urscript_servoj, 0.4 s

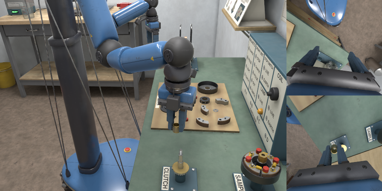R joints 40 17 94 0 -111 64, 421 -504 156, -1 1 -100, 97 -25 -1, 22. L joints 21 -25 136 0 -112 5, 259 284 154, 0 0 -100, -44 90 0, 94. Torso joints 776. Base. Camera 438 -1113 593, -15 86 -48, 99 15 -5
servoj([0.7021, 0.2886, 1.6404, 0.0000, -1.9394, 1.1190]) # right
rq_move(196) # right
servoj([0.3633, -0.4316, 2.3802, -0.0023, -1.9471, 0.0935]) # left
rq_move(0) # left
set_torso([0.776])
set_base([0.000, 0.000, 0.0000])

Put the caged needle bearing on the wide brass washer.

servoj([0.7742, 0.4230, 1.4300, -0.0038, -1.8585, 1.0461]) # right
rq_move(221) # right
servoj([0.3652, -0.4316, 2.3799, -0.0024, -1.9469, 0.0916]) # left
set_base([0.000, 0.000, 0.0001])
